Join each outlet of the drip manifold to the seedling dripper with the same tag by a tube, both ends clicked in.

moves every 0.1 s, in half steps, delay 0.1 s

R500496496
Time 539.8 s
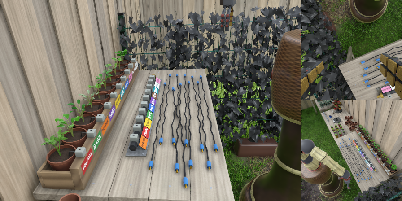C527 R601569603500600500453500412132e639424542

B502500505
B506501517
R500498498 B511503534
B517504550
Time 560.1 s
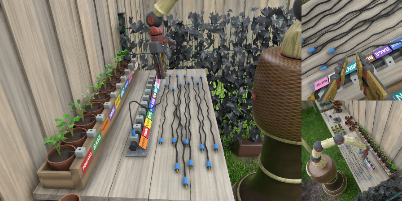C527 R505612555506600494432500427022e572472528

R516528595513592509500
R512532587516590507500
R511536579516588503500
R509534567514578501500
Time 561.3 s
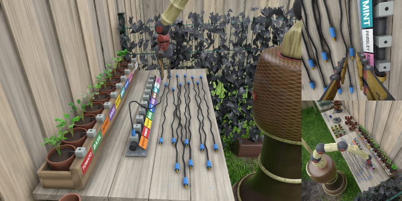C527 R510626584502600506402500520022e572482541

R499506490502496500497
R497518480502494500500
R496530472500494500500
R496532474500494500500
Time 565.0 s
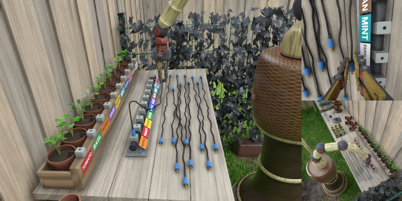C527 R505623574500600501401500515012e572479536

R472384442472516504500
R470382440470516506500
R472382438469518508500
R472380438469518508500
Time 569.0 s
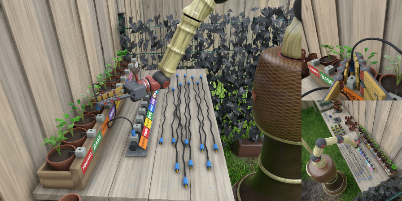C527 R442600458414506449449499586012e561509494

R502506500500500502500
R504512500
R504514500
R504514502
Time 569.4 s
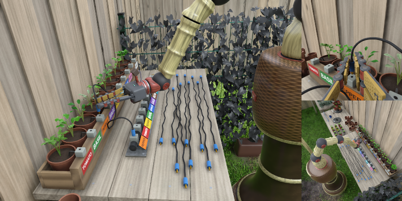C527 R442602458414505449449498586012e561512494

R504514502500500498500
R506514502
R506516502502502496500
hold
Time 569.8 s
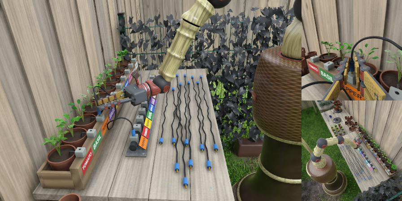C527 R442604458414504449449498586012e560514494

hold
R506520502502500494500
R508528503
R508532501502500494500
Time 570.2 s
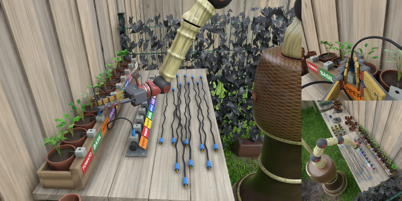C527 R442605458414505450450498586012e560515493

R510536501503500492500
R510536501505500490500
hold
hold
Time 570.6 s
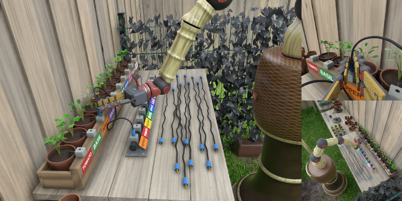C527 R441605458414505450449498586012e559516493

R510538501
R512542501505500490500
R514544501505500488500
R514548501
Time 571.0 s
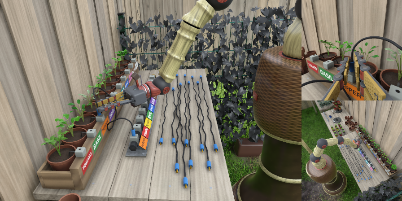C527 R441605458414505449449498586012e559516494

hold
hold
hold
R516552501
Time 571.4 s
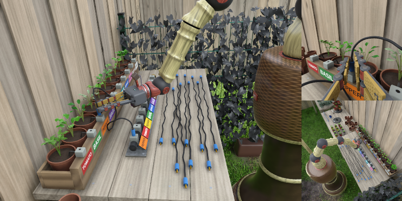C527 R441605458414505449449498586012e559516493

R516556501
R516558501
R518558501503502488500
Re504520500
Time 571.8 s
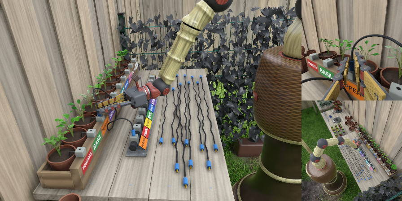C527 R441607458414504450449498586012e558518493

R516548501505500488500
hold
hold
R510524503503500492500
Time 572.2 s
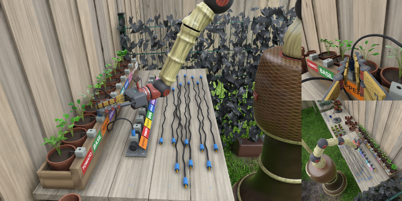C527 R441607458414503449449498586012e559519493

R504506502500500498500
R502496502500500500500
R500490502
R502492502
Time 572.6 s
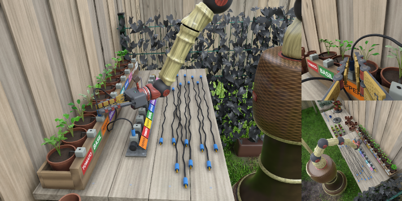C527 R441607458414503449449498586012e559518494

R502496502
hold
hold
R504494502
hold
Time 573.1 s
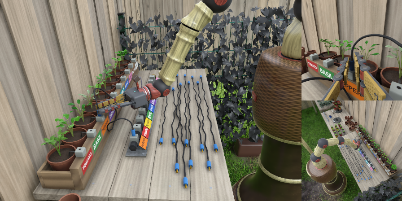C527 R441607458414504449449498586012e559518494

hold
hold
R504494502500500500510
hold
hold
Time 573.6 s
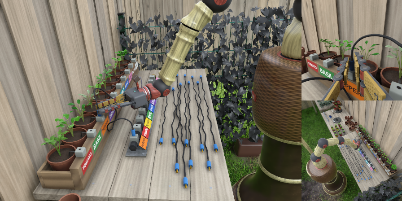C527 R441607458414504449449498586012e559517494

hold
hold
hold
R504496502
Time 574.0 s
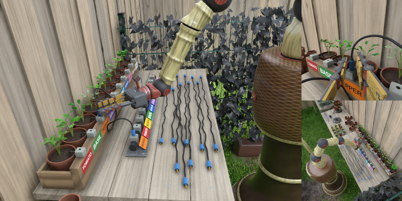C527 R441607458414504449449498586022e560517494

R510494507
R519486513
R535472520
R550460525502494498500
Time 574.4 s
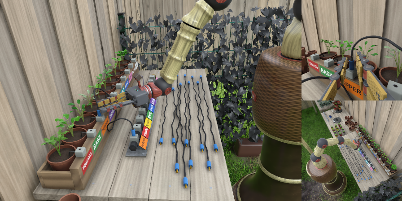C527 R445605460414504449449498586022e561513495

R561454524507482490500
R563458516511468483500
R560468506520452477500
R556482496528438472500
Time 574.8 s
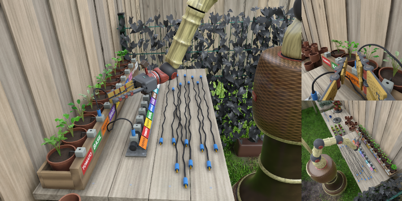C527 R458597463427517434432498574022e566498503

R553490490534430470500
R553496488540426473500
R557496486548422479500
R559496486551420485500
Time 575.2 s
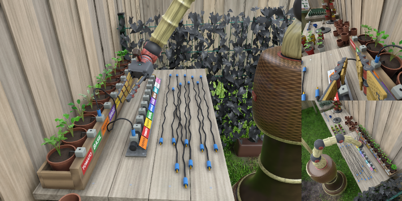C527 R469596460473548417405498530022e562489507

R559494486555420492500
R559496488554418500500
R555494490554418508500
R553498490551418513500
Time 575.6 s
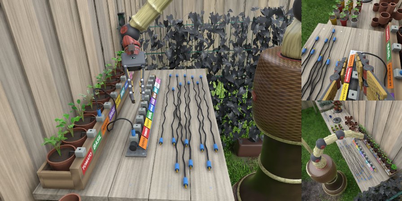C527 R481596458516577439404499473022e558484497

R545502489545416519500
R539510489537414523500
R527522486524410524500
R519532483517406521500
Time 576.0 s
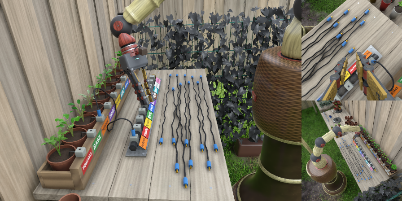C527 R488599455528593476437499422022e559481483

R513540483511404519500
R509540483507404519500
R509540483503406520500
R509538483501406522500
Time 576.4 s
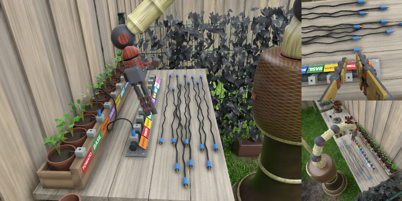C527 R490608451523597500501499400022e561484472

R513536483497406520500
R513534483493406520500
R515532485489406517500
R519528487487406515500
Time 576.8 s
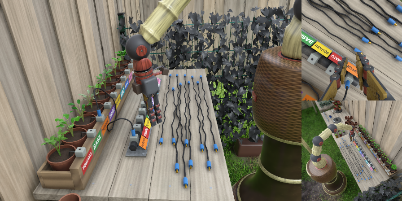C527 R492617447507600506565500424022e566482468

R521526489485410511500
R521524489483414509500
R519522491485428507500
R516522495490446503500
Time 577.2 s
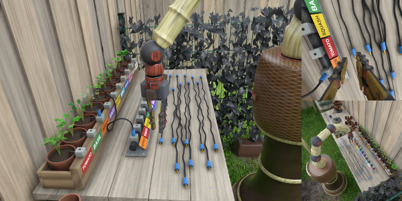C527 R496623444499600496597500474022e569480469

R508514497494468502500
R506510498496486500500
R504502500
hold
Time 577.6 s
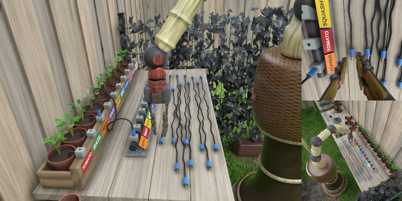C527 R497626444500600493599500489022e568482470

hold
R503504508
R503516516
R504530524
R504538526
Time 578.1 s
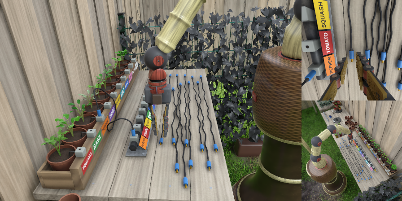C527 R497628446500600493599500489022e567484471

R507536520
R503526512500498502500
R504514504
R504506502
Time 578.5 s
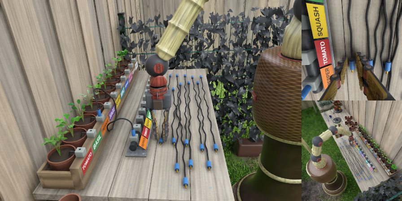C527 R497636449499600493599500490022e565488472

R502500500
hold
hold
R502498502500500500478
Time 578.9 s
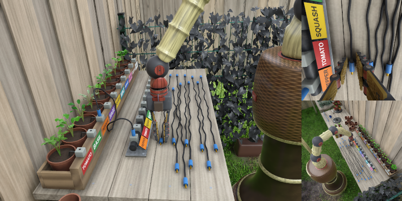C527 R498636449499600493599500490022e565488472

hold
hold
hold
hold
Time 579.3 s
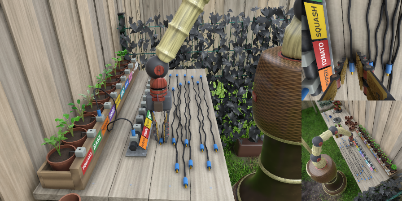C527 R498636449500600493599500490019e565488472

hold
hold
hold
hold
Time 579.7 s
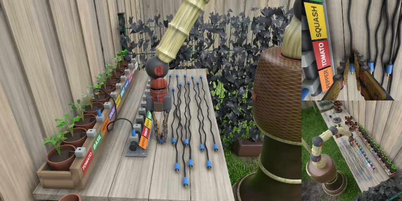C527 R498637449499600493599500490013e565488472

hold
hold
hold
R502492500
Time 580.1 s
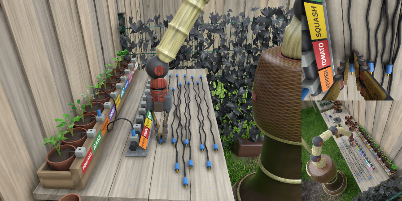C527 R498637449499600493599500490012e565488472

R502484500
R502470500506496500500
R502460500514490499500
R500458498528482498500
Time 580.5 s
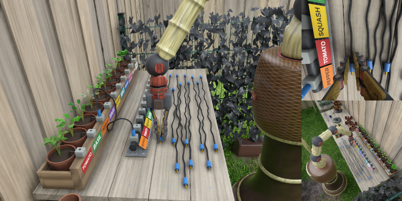C527 R498632449500600498600500493012e566485470

R496462498542474499500
R494466498556466502500
R492472497564460506500
R492474497565458512500
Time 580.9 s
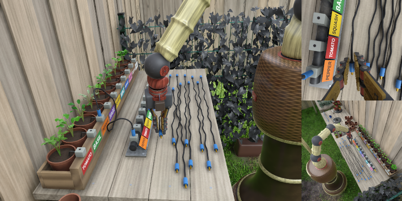C527 R496625448495594533599499516012e568487457

R492472497565458518500
R492470497565458522500
R492472495564458526500
R490474495562456532500
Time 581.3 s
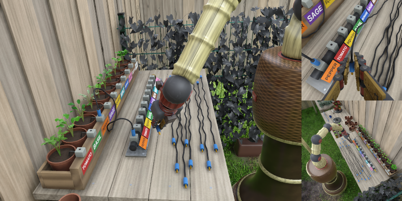C527 R494620447469569566590499544012e574495442

R490472493558456536500
R490472493554458538500
R488474495549460541500
R480480503541464539500
